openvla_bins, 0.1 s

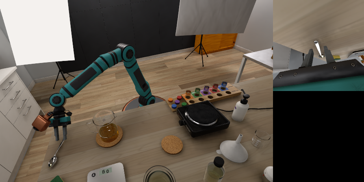R -442 277 859, 12 99 -7, 99 -12 -4, 35. Base. Camera 1603, -12 -80 -59

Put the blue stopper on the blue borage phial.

142 118 133 133 135 130 94 128 128 128
